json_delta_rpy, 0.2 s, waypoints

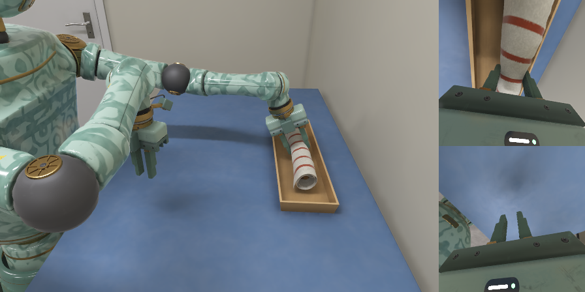R 394 -47 137, 0 -1 -100, 96 -28 1, 22. L 769 222 56, 43 -1 -90, 90 1 43, 45. Base. Camera 627 -603 549, -10 85 -52, 99 11 -2

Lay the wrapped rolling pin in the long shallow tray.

{"right": {"position": {"x": -0.4, "y": 0.1, "z": 0.1}}, "left": {"position": {"x": 1.1, "y": 0.6, "z": -21.0}, "rotation": {"roll": 0.1, "pitch": -0.4, "yaw": 0.0}, "grip": 0.36}, "base": {"forward": 0.2, "left": 0.0, "turn_left": 0.0}}
